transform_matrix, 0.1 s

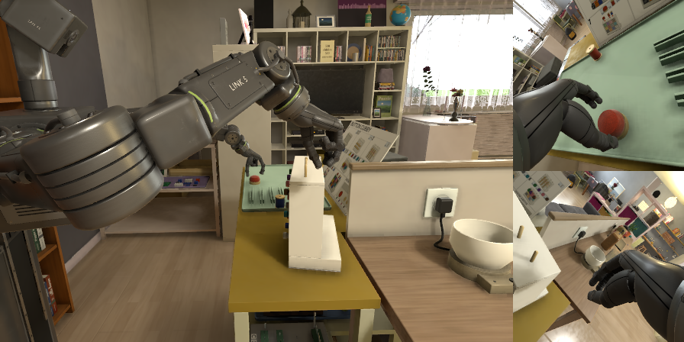R 583 -281 1062, 14 0 -99, 99 -3 14, 6, tips 12 30 105, 20 48 105, 5 48 105, -8 34 56, -17 33 50. L 661 449 832, 0 0 -100, -97 -23 0, 56, tips 13 -4 105, 20 -73 106, 6 -73 106, -8 -34 56, -17 -33 50. Base. Camera 308 -769 1200, 27 92 -27, 96 -29 -2
right matrix: 0.029 0.989 0.142 0.583 1.000 -0.029 -0.003 -0.281 0.001 0.142 -0.990 1.062; gripper: 0.006; thumb: 0.012 0.030 0.105; index: 0.020 0.048 0.105; middle: 0.005 0.048 0.105; ring: -0.008 0.034 0.056; little: -0.017 0.033 0.050
left matrix: 0.229 -0.973 -0.003 0.661 -0.973 -0.229 -0.003 0.449 0.002 0.004 -1.000 0.832; gripper: 0.056; thumb: 0.013 -0.004 0.105; index: 0.020 -0.073 0.106; middle: 0.006 -0.073 0.106; ring: -0.008 -0.034 0.056; little: -0.017 -0.033 0.050
base: 0.000 0.000 0.000

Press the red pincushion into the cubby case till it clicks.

right thumb: 0.012 0.031 0.104; index: 0.019 0.048 0.105; middle: 0.005 0.049 0.105; ring: -0.008 0.034 0.055
left matrix: 0.229 -0.973 -0.003 0.660 -0.973 -0.229 -0.004 0.449 0.003 0.004 -1.000 0.829; index: 0.019 -0.074 0.106; middle: 0.006 -0.074 0.106
